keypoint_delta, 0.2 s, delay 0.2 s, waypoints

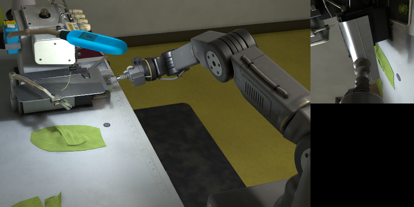R -67 754 1173, -92 19 -34, 18 98 6, 0. Base. Camera 829, 5 57 82, 100 -8 0

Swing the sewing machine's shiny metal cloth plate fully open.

R482506494499497501499497501 B501500500
